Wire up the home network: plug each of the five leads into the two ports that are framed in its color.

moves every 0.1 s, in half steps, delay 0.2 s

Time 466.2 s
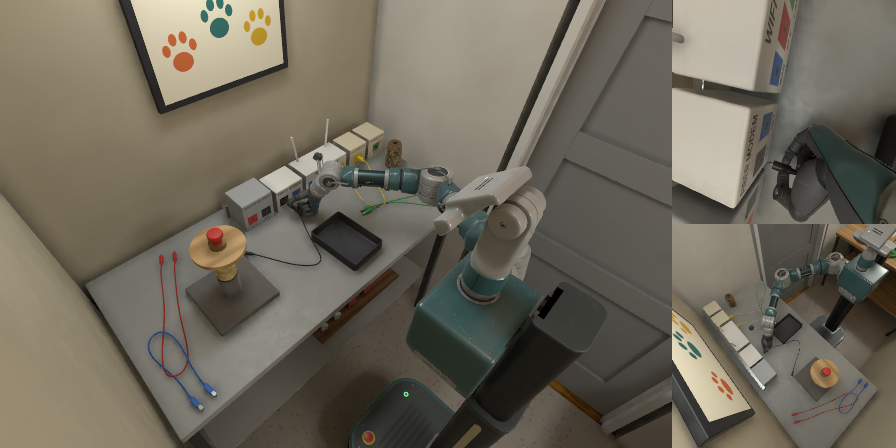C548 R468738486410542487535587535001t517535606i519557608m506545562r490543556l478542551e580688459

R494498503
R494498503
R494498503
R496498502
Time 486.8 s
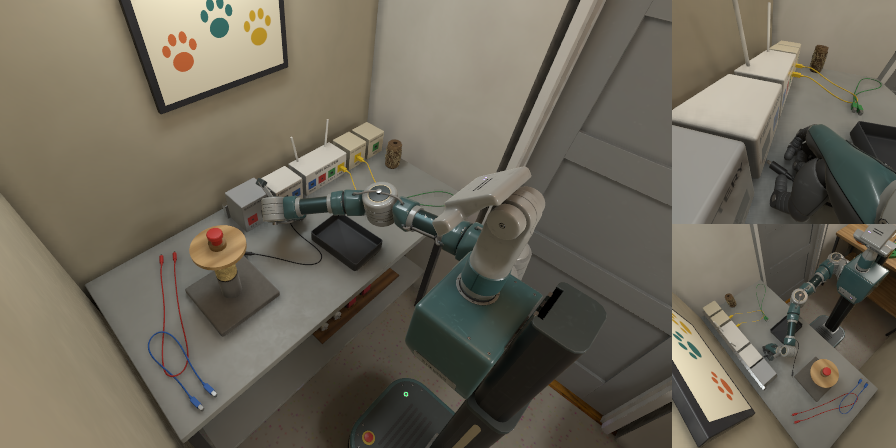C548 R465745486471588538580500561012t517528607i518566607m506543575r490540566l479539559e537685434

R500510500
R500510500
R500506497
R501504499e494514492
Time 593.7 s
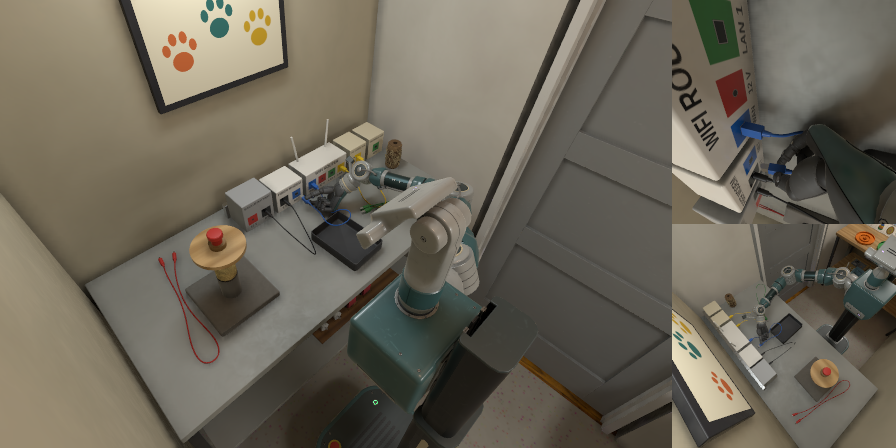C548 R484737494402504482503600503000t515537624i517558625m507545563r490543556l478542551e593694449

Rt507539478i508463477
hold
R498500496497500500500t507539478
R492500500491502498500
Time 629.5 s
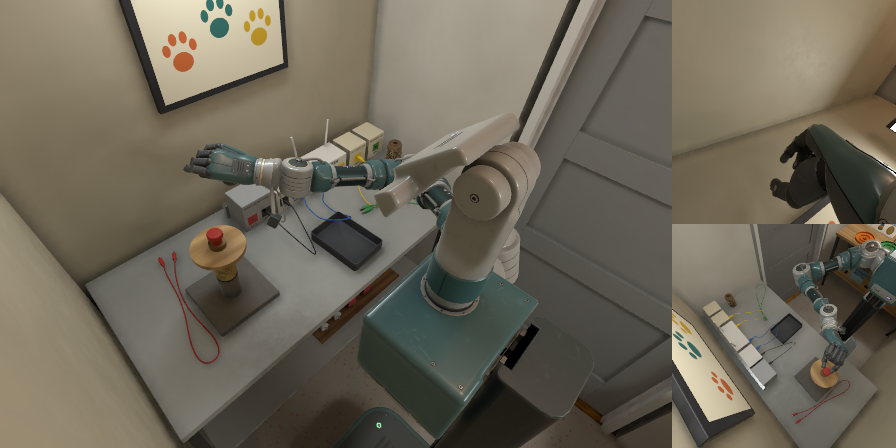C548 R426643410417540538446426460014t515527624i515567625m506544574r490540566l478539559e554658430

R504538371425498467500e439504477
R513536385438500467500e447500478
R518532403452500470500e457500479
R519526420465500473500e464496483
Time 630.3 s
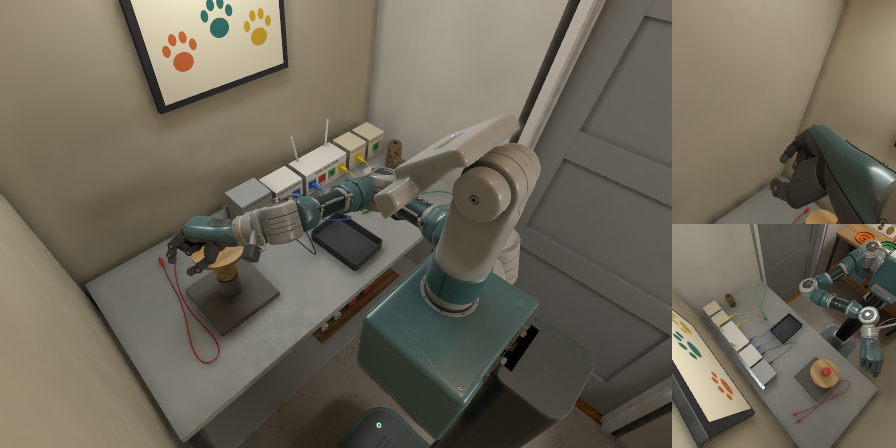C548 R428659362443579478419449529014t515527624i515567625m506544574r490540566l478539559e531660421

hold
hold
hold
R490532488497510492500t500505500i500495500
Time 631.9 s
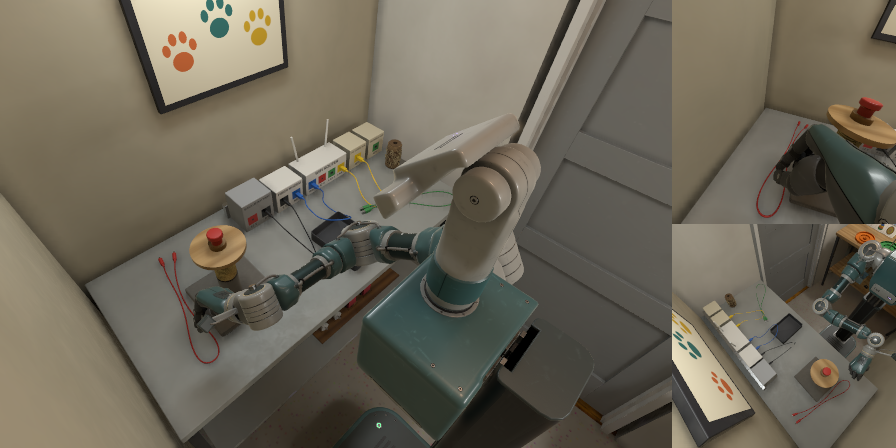C548 R427708356457589486441484579000t515540625i517552626m506544574r490540566l478539559e522685400

R485578508485528489500m500500497r500500497e489512471
R489578506488522492500t500505499m500500497r500500497e485498487
R492574503493514496500t500504499i499500500m500500499r500501499e484486499
R496564502496508499500i500501500m500500501r500501501l500500501e493496496
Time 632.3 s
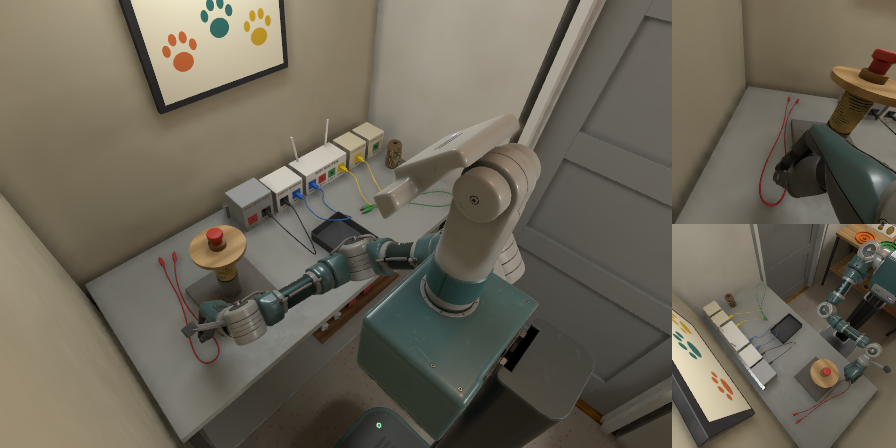C548 R424725358461591485459497591000t515538625i517549625m506544571r490540563l479539556e520690392

R500550500t500504499i500502501m500500502r500500502l500500502e500506492
R501530499499500499500t500504499i501500500m500500502
Rr500500501
Rt500506498i500497499
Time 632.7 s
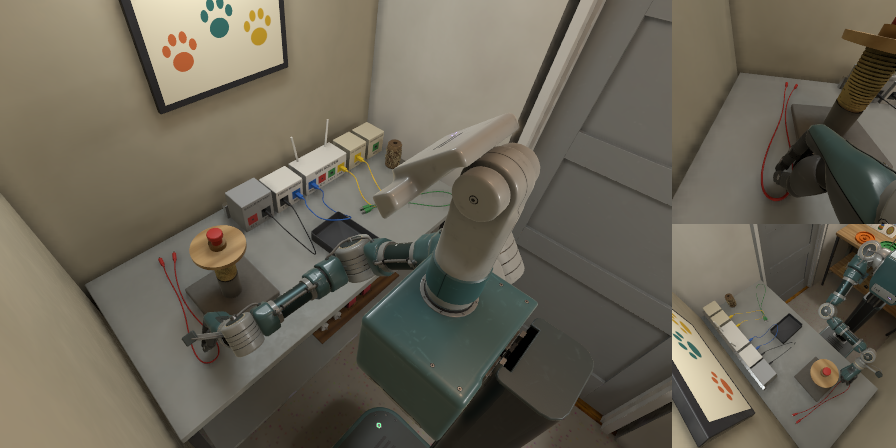C548 R423737359461591485463500593000t515538625i517550625m506544571r490541563l479539557e519689391

Rt500504499i499499500m500500499
Rm500499500
Rt501506498i501497499m500500499r500500499l500500499
R501498501m500500498r500500498l500500498
Rr500500497
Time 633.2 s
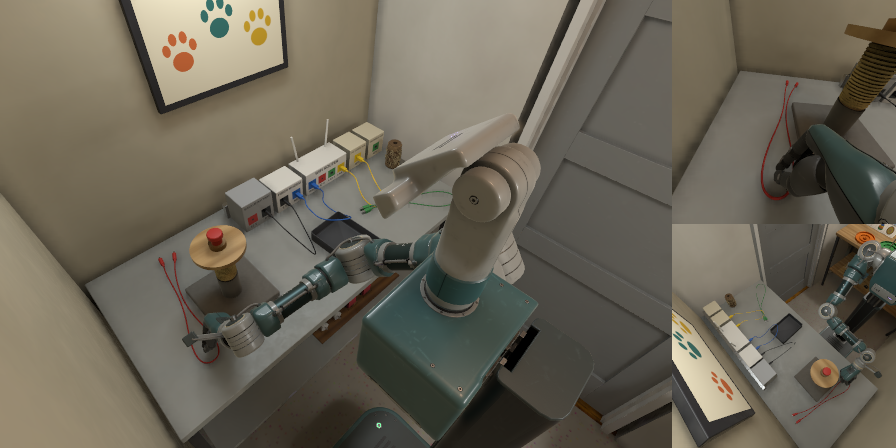C548 R423738359461591484463501593000t514540625i517552626m506544572r490540564l479539558e519689391

Rm500500498l500501498
Rm500500498r499501498
hold
hold
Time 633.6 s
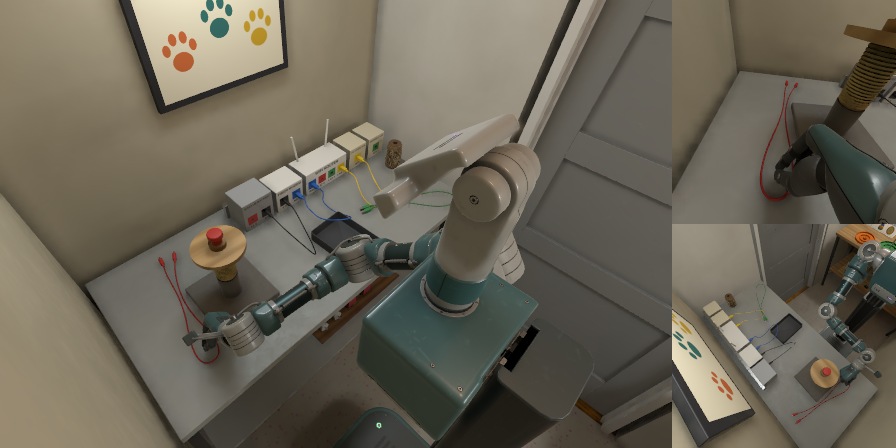C548 R423738359461591484463500593000t515541624i518552626m506544569r490541561l478540555e519689391

R501502499
R501506499t500504498
R501510499
R501512499
R501512499i500497499
R500510497
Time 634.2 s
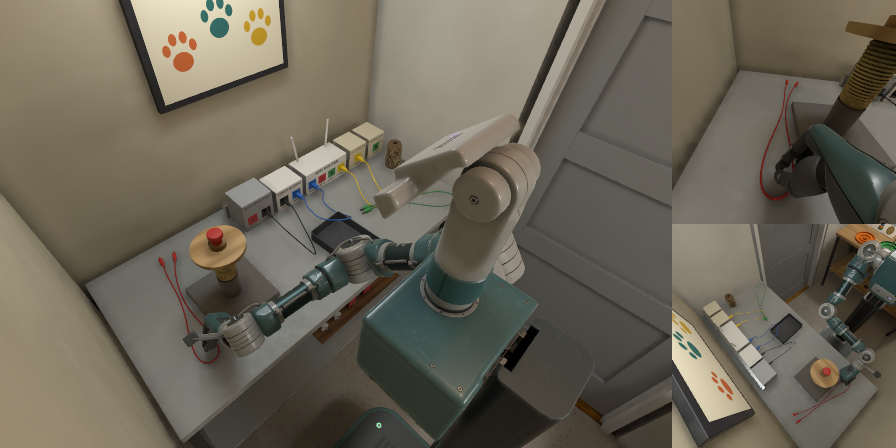C548 R423739359461591484463501593000t515540624i518551626m506544568r490541561l478540555e519690391

R500510497
R501512499
R501512499
R501512499
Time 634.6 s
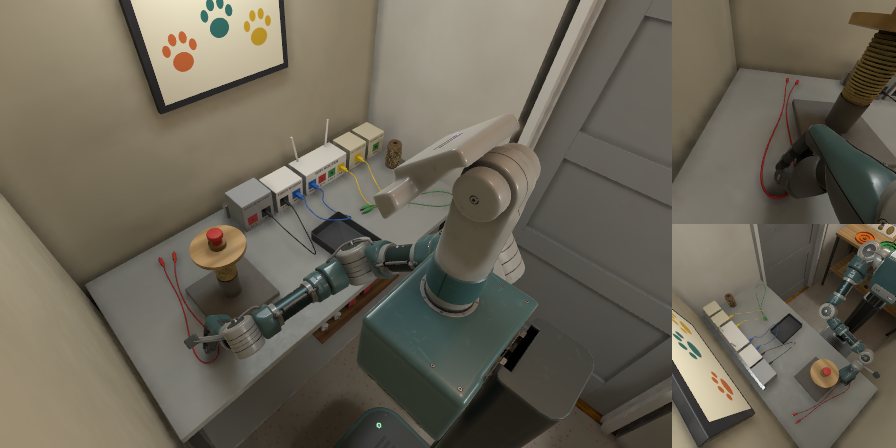C548 R423741359461591484463500593000t514540624i517552626m506544568r490541561l478540555e519691390

R501510499t501504499
R501510499
R500508500
R500506500
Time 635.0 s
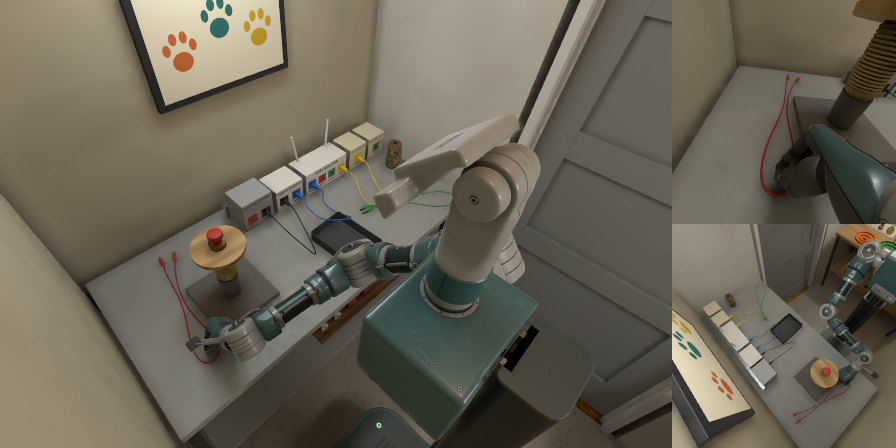C548 R424744359461591484463500593000t514540624i517552626m506544568r490541561l478540555e520692389

R501500499t500505498i501495498
Rt501512495i502489495l501500499
Rt502516493i503484492m500501498r500501498l501500498
Ri502485493m500500497r500501497l500501498
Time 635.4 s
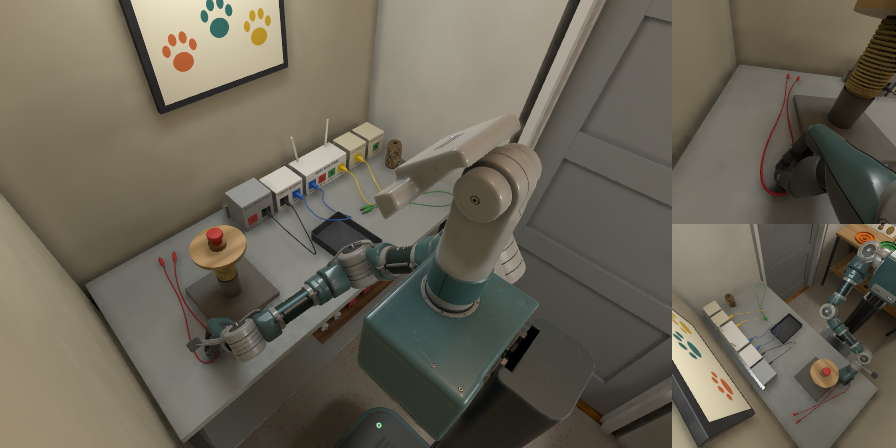C548 R424745359461591484463501593000t515540624i518551625m506544568r490541561l478540555e520692389

Rt502514494i504486494m500500497l500501498
Rm500500497r500501497l500501498
Rt502510496i501490496m500500497l500501498
R511500497501502501500t501496501i493505502m500500497r500501498l500501498
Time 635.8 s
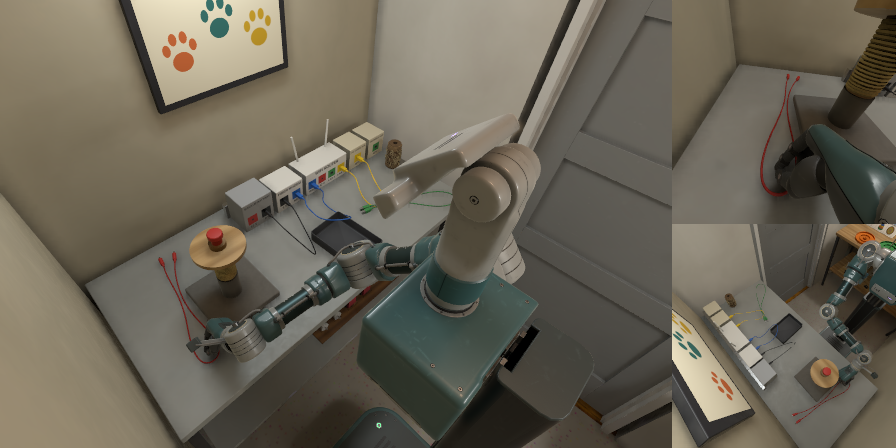C548 R424745359461591484463500593000t514542623i519551625m506544566r490542558l478541553e520692389

R524500492t501492502i494508503m500501500r500500499l501500500
R535500488i497505502m500500502r500499502l501499502
R539500490m500500504r500499503l501498503
R543502491500502500500t505499501i500498499m500499504r500499503
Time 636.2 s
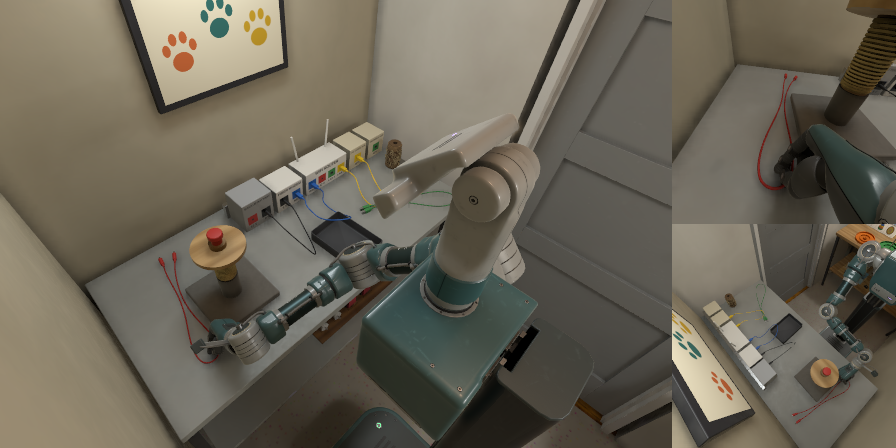C548 R427745358461591485464500593000t509546620i519547624m506545563r490543556l478542551e522693389

R549504493t506506499i501492496m500500502
R555504496500504500500t506511497i502487493m500500499r500500499l500500499
R562502500500504500500i501488494m500501498r500501498l500501498
R568502505500506500500t506509498m500500497
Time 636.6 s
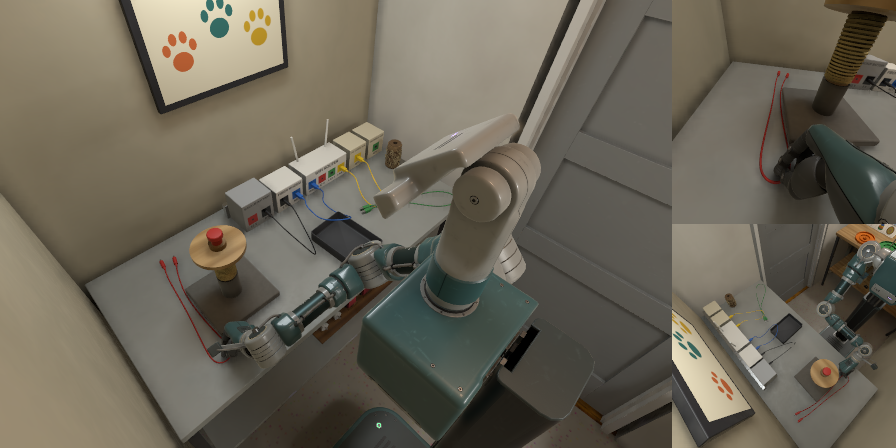C548 R435745357460591485465500594000t510547620i520545623m506544567r490541559l479540554e527696391

R570504512501506499500t508509498m500501498r500501498
R569504519500508497500m500501498l500501499
R569504525499510499500t508509498i503489495
R567504531500510500500m500500499
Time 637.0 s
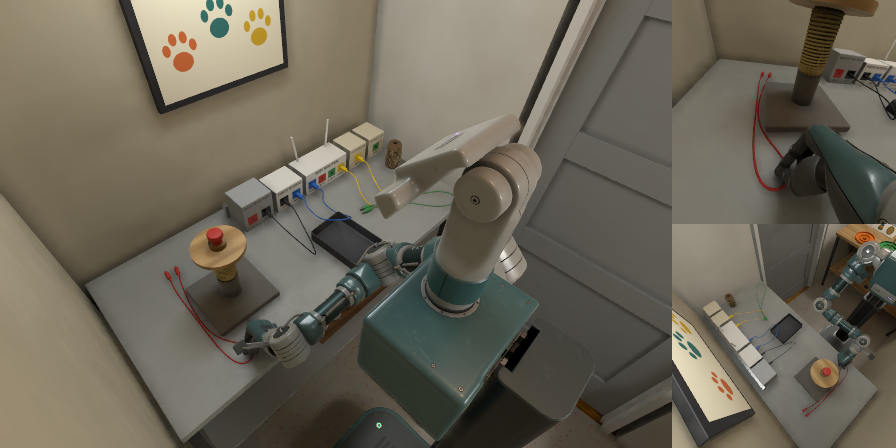C548 R450745359459590487469499595000t508549620i518544623m506545564r490542557l478541552e537699395

R565504535501510499500t508509497i502488494
R563504538501510499500t508510497
R561504540500510500500i502487494
R560504541500510500500t508510497
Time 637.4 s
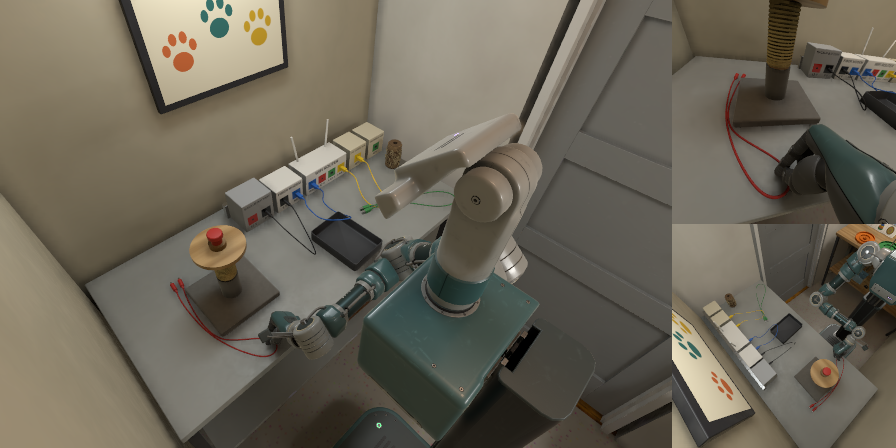C548 R464745366459590490476500597000t508549621i518544623m506545563r490543556l478542551e549700400

R560504541501510499500
R564506545501512496500i501487493
R567506548500512497500t506511496
R567504548500512497500
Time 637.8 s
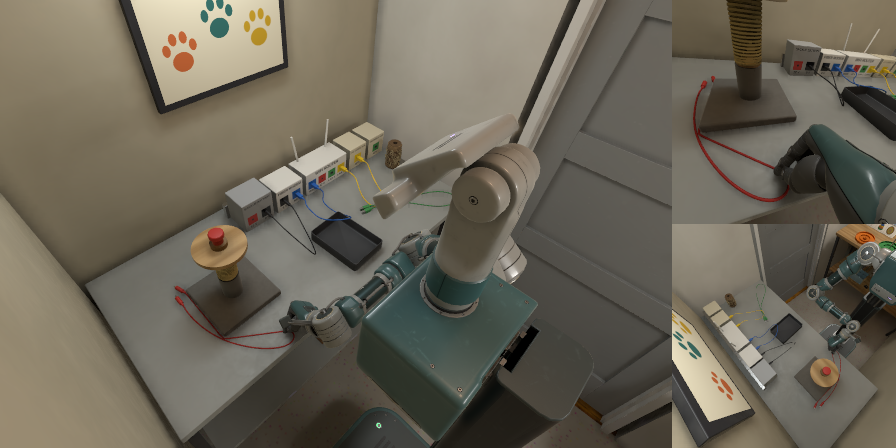C548 R475744374457590492482500598000t510549622i519544623m506545563r490543556l478542551e562700405

R562506548501512499500
R559506548501512499500
R559504548500512497500
R559504548500512497500
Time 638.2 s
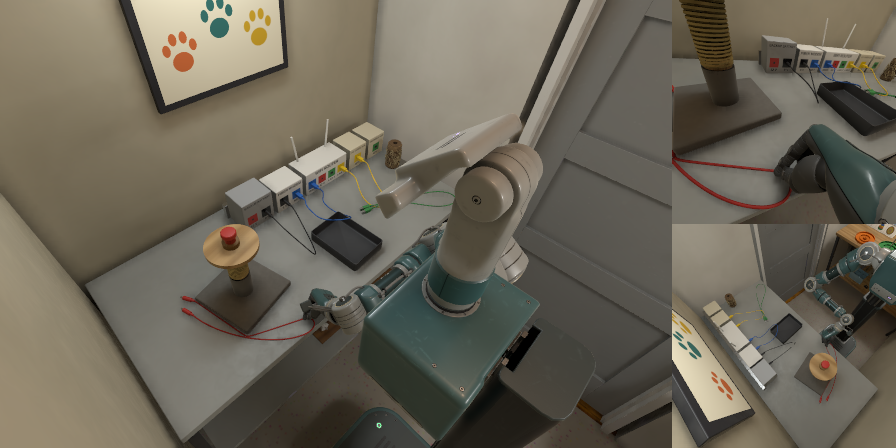C548 R487744383457590495490500599000t509549622i519543623m506545563r490543556l478542551e576697408

R557504547501512499500
R538504532
R518504513
hold
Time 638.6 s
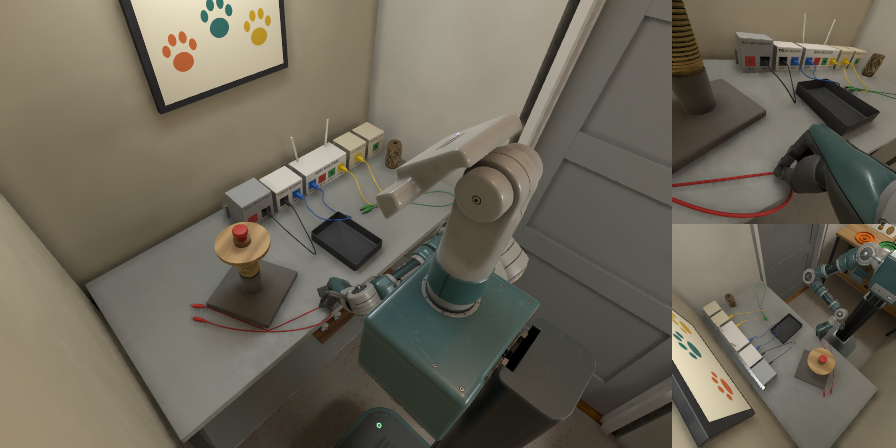C548 R499744393457590499498500600000t509549622i519543622m506545563r490543556l478542551e588691411

hold
R491502495e483502504
R478496488
R465484482
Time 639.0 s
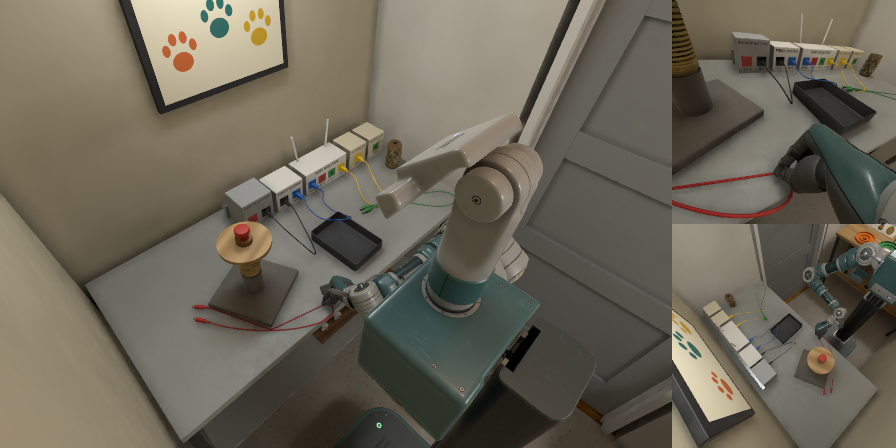C548 R500744394457590499499500600000t509549622i519543622m506545563r490543556l478542551e590690411

R456468477501500499500
R445452474501494496500
R437446475501490496500e428504505
R422456475503484494500i501491496e417500505
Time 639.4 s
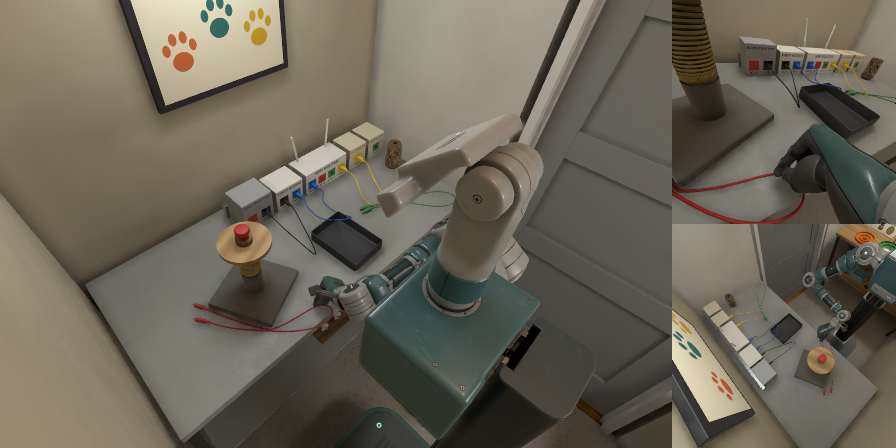C548 R492739390458591500499500600000t508549621i519542622m506545563r490543556l478542551e582693411

R408472473504480493500t506503500i500499500m500501498r500501498l500501498e409498499
R401480472502476491500t506497501i500504501m500500499r499501499l500500499e409496493
R401486472502476491500t506493502i500507502m500499504r500499503l501498503e412492490
R402490471502478491500m500498508r500498506l501497506e413490488
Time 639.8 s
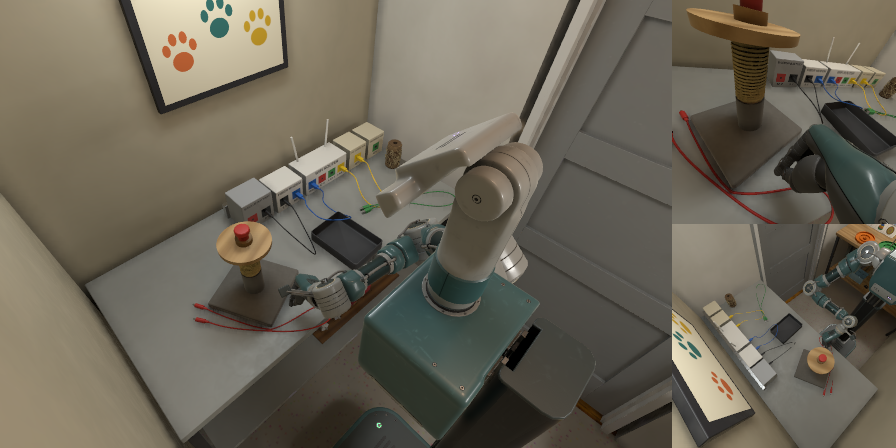C548 R475731385463593496486499599000t508549622i518545623m506546562r490543555l478543550e564694411

R401492472503478494500t505496502m500498509r500498507l501498507e414486484
R401496472503476494500t504498501i500505502m500499507r500499506e419482483
R404502475502476491500
R418514480501480493500t504497501i500506502l500499502
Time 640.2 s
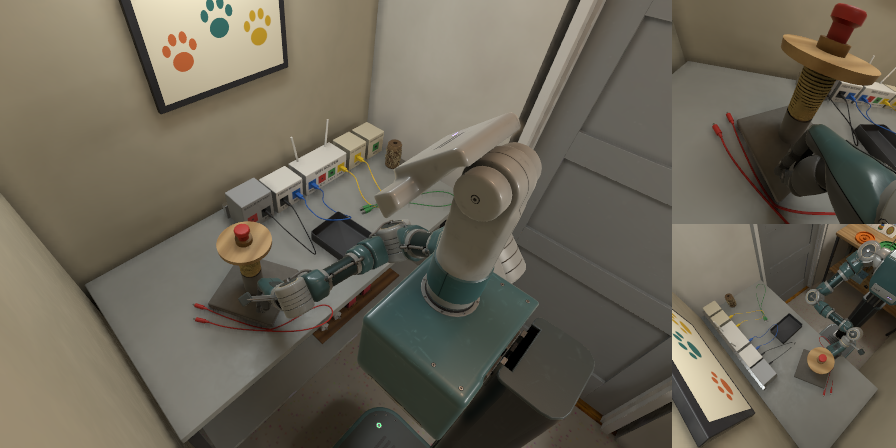C548 R453730380470595492469499595000t508545622i519545623m506543570r490541562l479540556e545692408

R437528489503482494500t504497501i501505502m500500501r500500501
R467542497503486497500
R490548505501490499500
R503546506i501504501e508506500
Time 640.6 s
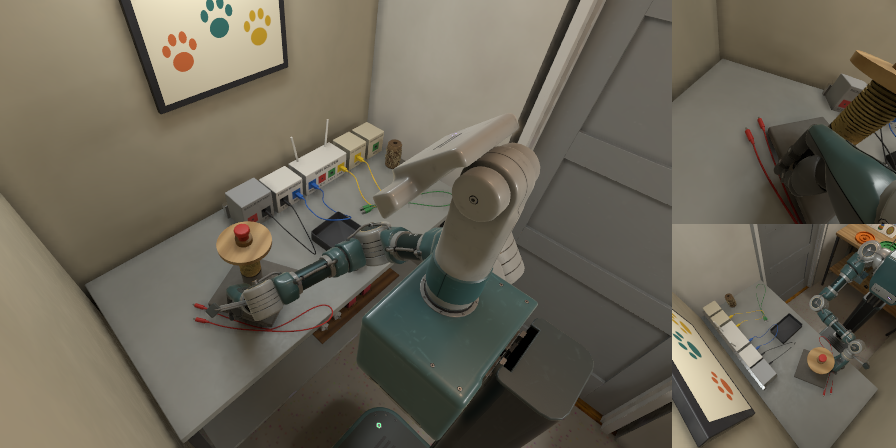C548 R439733377476597489457500590000t509546622i519546624m506543573r490541565l478539559e531689403

R503538503t503498501i501503501m500500499r500500499l501501499
R501522499500500500500t503499500i501502501m500500498r500500498l501501498
Rm500500497r500500497
Rm500500497l500500498
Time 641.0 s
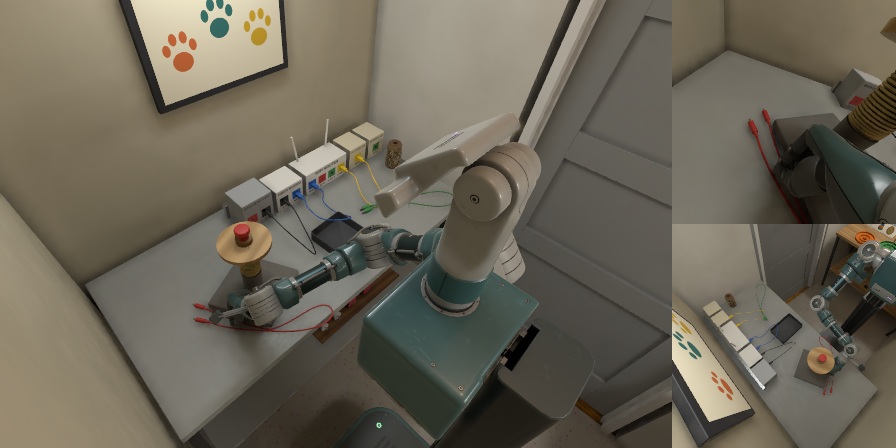C548 R437742378478597489453500588000t509546621i520546624m506543573r490541565l478539559e532690402

Rr500500498l500500498
Rt502498501i500503501
Ri501503501
R500500497
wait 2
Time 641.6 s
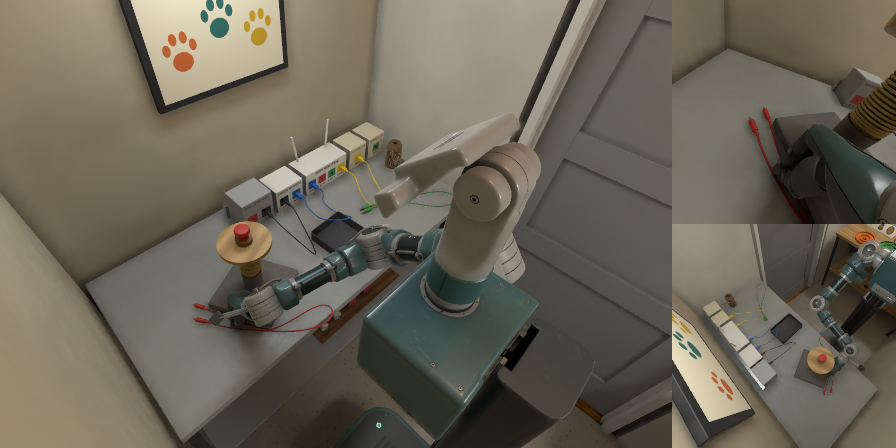C548 R438744378478597488453500588000t509546621i521545624m506543569r490541561l479540555e532691402

R500500497
hold
hold
hold
hold
hold
hold
hold
hold
hold
hold
hold
hold
hold
hold
hold
Ri501504501
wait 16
R503496506
R506494514
R507496520
R508500521
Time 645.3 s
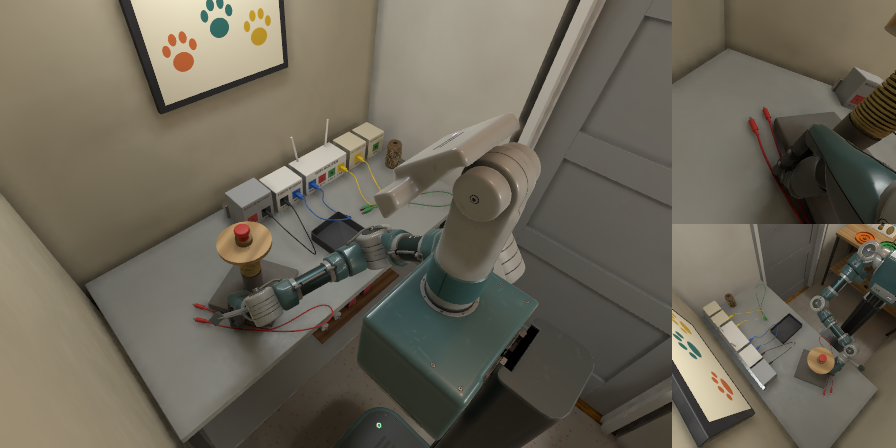C548 R438743378478597488453500588000t509546621i521544623m506543569r490541561l479540555e533691402

R508500518
R508500518i501502501
R510500522t501503499i502499500
R511500526t501510496i503494498m500501498r500501499l500501499
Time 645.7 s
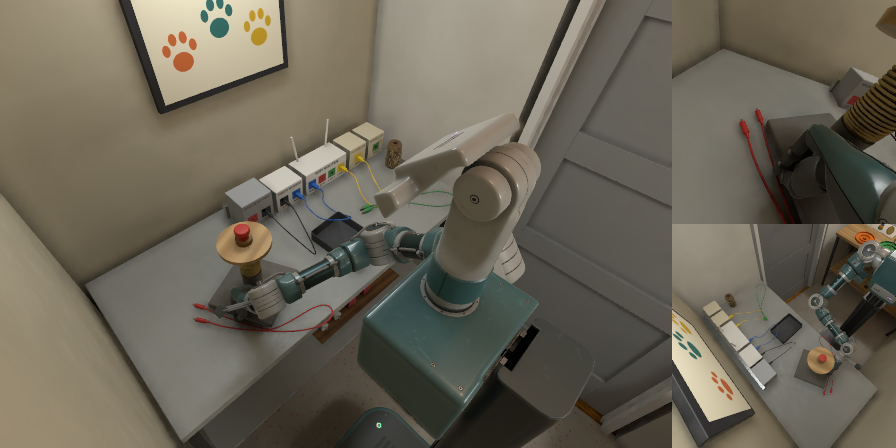C548 R439743382478597488452500588000t510544622i521544623m506543569r490541561l479540555e535690404

R513502531t500515493i501489494m500500497r500501498l500501498
R513502536i498491495m500500497r500500497
R516502542t498515492m500500497r500501497l500501498
R514500538t501515493i504491495m500500497l500501498e514488518
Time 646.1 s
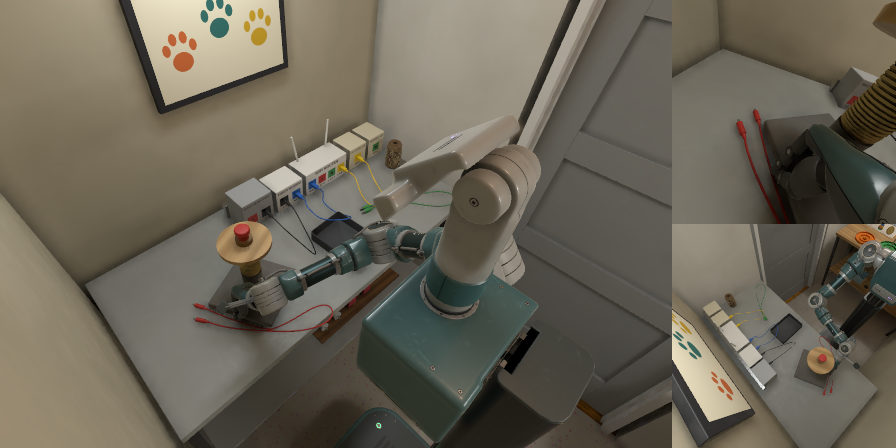C548 R440743384478597487452500588000t513541623i523542623m506544568r490541561l478540555e537690406

R508494518t502514493m500501498r500501498l500501498
R501488501i504493496
R495472482t501507497i506504502m500500502r500500501l501499501
R490454469t501491500i504520506m500500506r499500504l501498503
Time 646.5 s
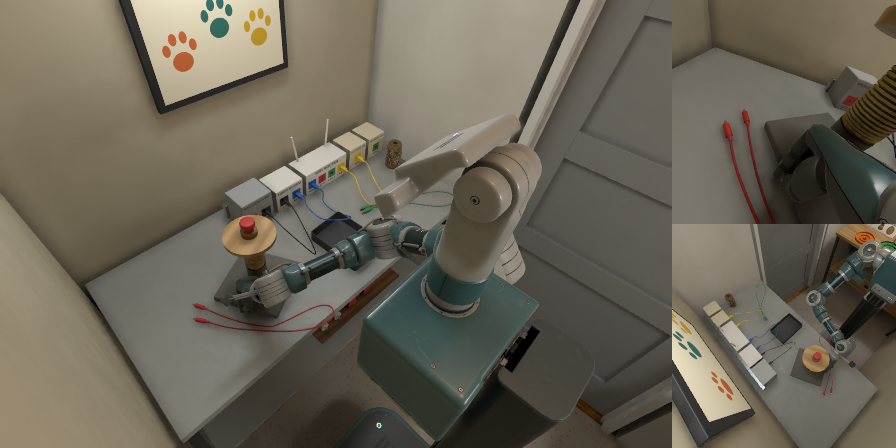C548 R442743389478597488452500588000t508541622i519540621m506544564r490542557l478542552e539688408

R488446457t502478503i503531507m500499509r500498508l500499505
R487448455t502478503i499526504l500499504
R492466471t502488502i497513501m500500505
Rt503497501i497503499r500500502l500500502
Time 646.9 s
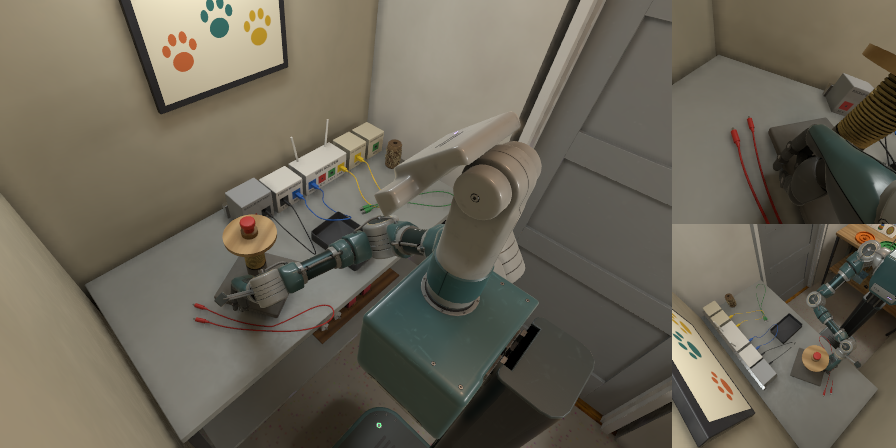C548 R440735384478597488453500588000t509536621i523556626m506544570r490541561l479540555e535687407

R500498497i498500499l500500502
Rt503501501i498499499
Rt502501501i498499500
Rl501500501
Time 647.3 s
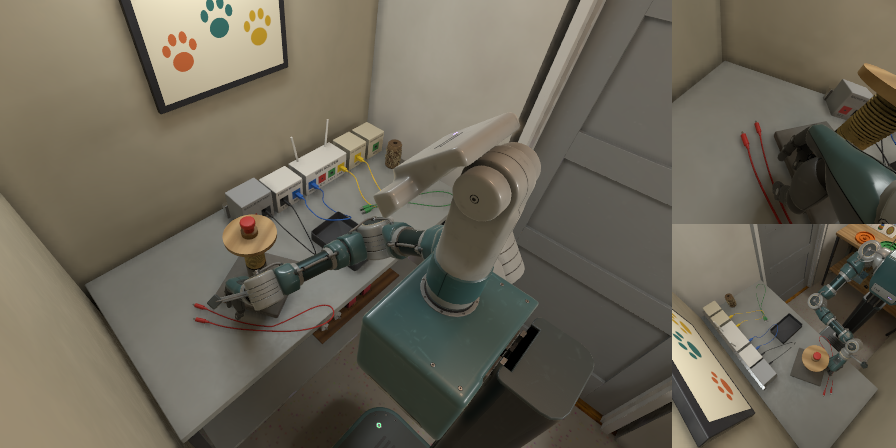C548 R439731380478597488453500588017t511525623i519569626m506544574r490540565l478540558e533687406

R501488496501502501500i498499500e497492506
R504466493499506504500t501501500l500499501e495488509
R506460487496512510500
R510474480495520517500
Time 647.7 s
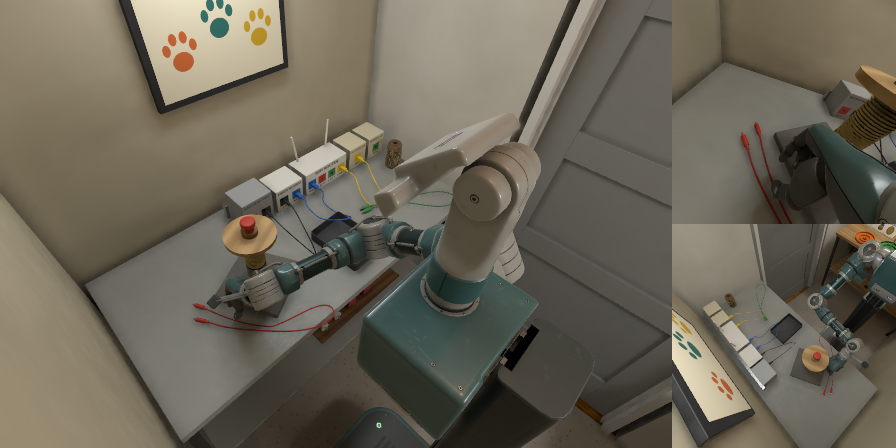C548 R439729380477597489454499589015t513526624i517568626m506544574r490540566l479540559e532686406

R513496474497526521500t501501500i499499499
R514510472497526521500l501500500
R513522471498526523500
R513528471498528523500
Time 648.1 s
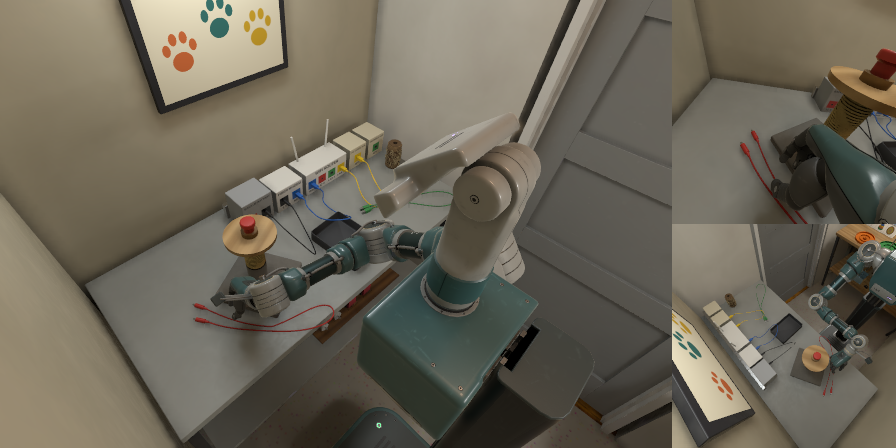C548 R440724376463592491468497595014t514526624i516567626m506544574r490540566l478539560e533689404

R514532472498528523500
R513534471500528524500e508534461
R510528477502522518500
hold
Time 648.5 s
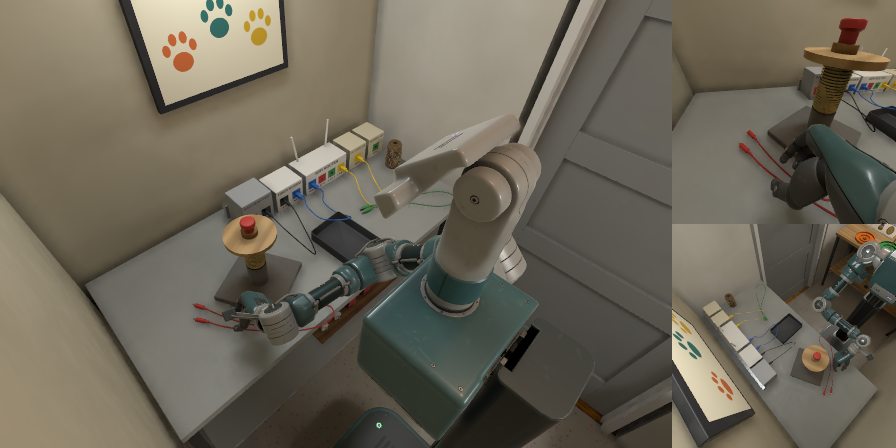C548 R442729371449586497486495599013t515527624i515566625m506544574r490540566l479539560e536697397

R501504496500502503500
hold
hold
B503502500
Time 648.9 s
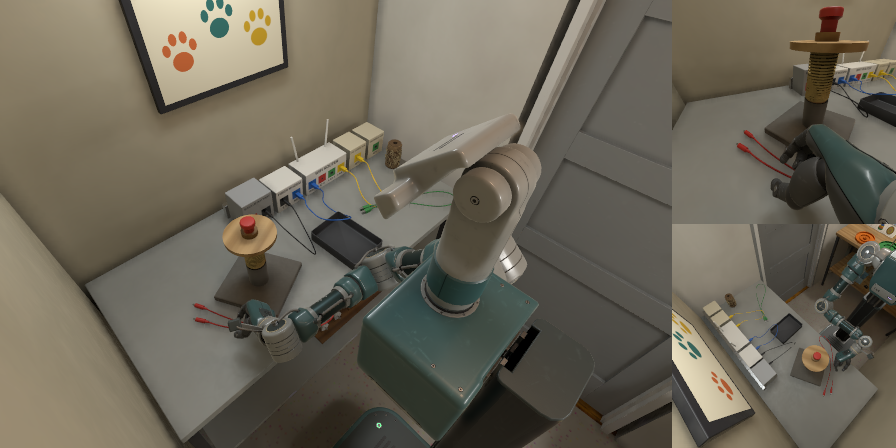C548 R443733369441581503496493600013t515527624i515566625m506544574r490540566l479539560e536701392

B513507500
B526515500
B537521499
B541523499
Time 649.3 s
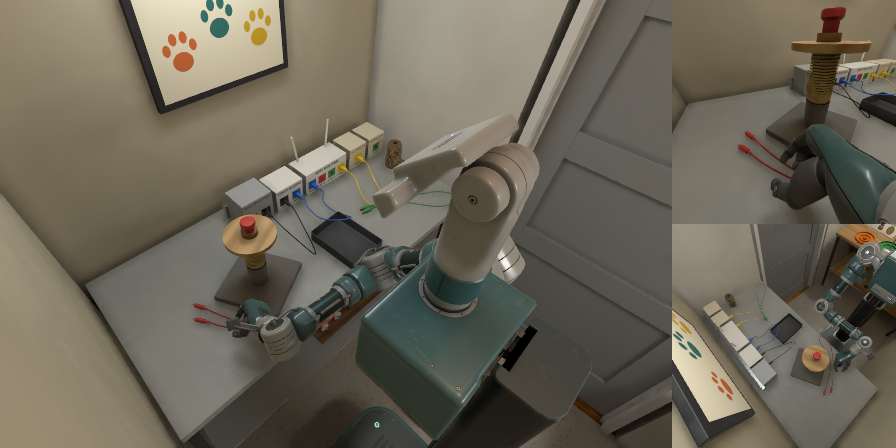C548 R441732370441580503496493600013t515527624i515566625m506544574r490540566l479539560e535701393

B537521500
B527515500
B513507500
hold
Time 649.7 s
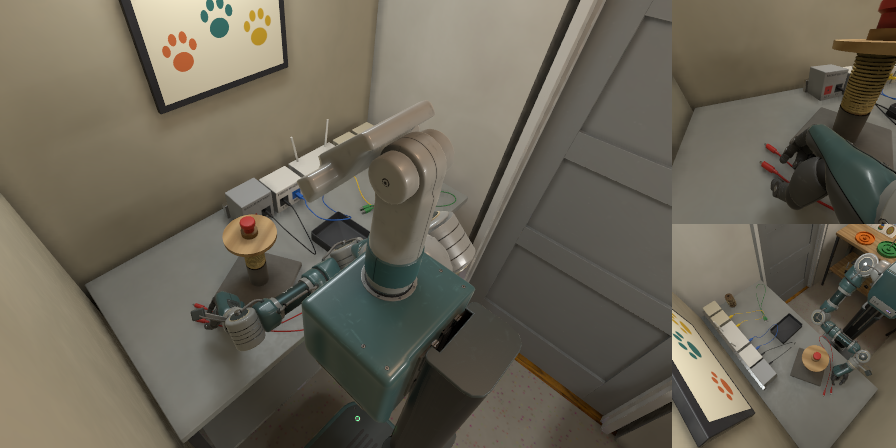C548 R421733376441581503496493600013t515527624i515566625m506544574r490540566l479539560e517701398

hold
hold
hold
hold
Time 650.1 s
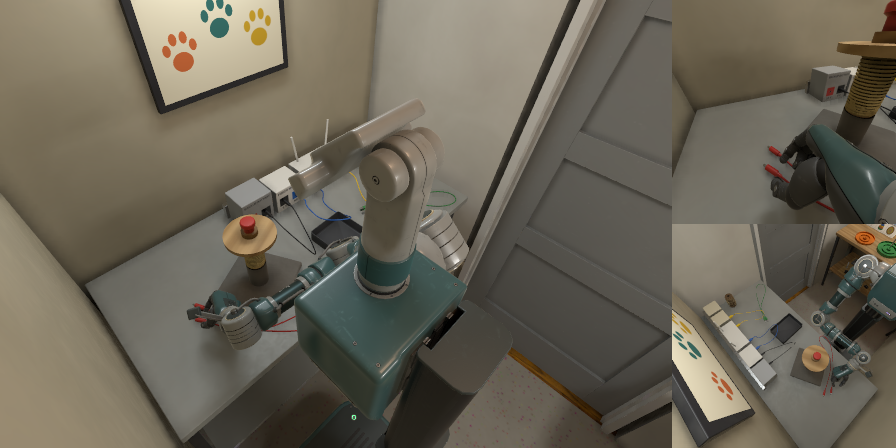C548 R421732376441581503496493600013t515527624i515566625m506544574r490540566l479539560e514701400

hold
hold
hold
Rt500500501i499501501
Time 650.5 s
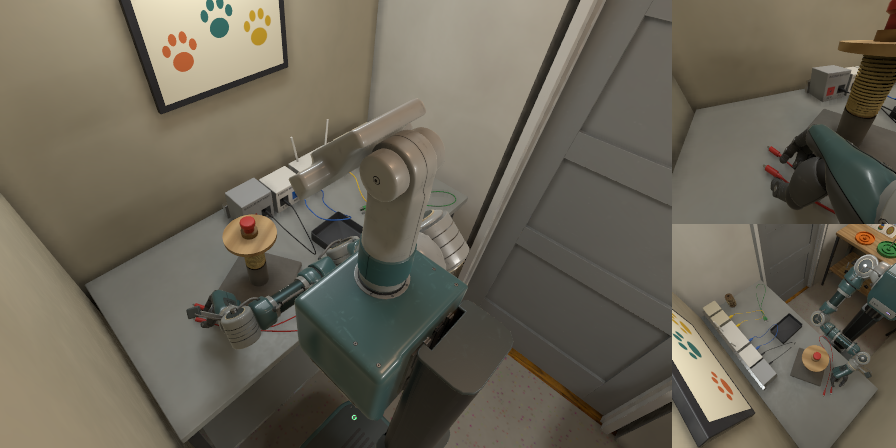C548 R420733376441581503496493600013t515527624i515566625m506544574r490540566l479539560e514701400

Rt500494502i499508502
Rt500481503i499521502
Rt500469500i500532499
Rt501468497i501530496
hold
